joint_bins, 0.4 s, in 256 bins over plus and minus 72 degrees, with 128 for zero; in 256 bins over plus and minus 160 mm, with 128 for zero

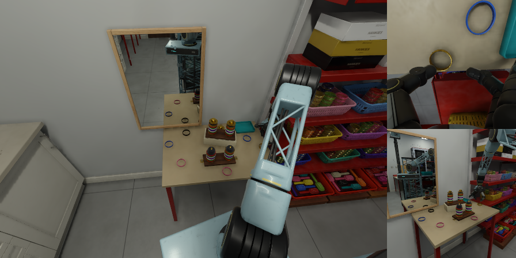R joints 45 59 -3 82 5 39 -30, 591 -567 59, 1 0 -100, 94 -34 1, 59, tips 0 -42 166, 30 123 158, 0 40 168, -30 125 157. Torso joints 541. Base. Camera 17 175 955, 66 -24 -71, -34 -94 0

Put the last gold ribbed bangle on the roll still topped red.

130 126 128 134 128 123 126 99 128 128 128 128 128 128 128 128 128 128 128 128 128 128 128 128
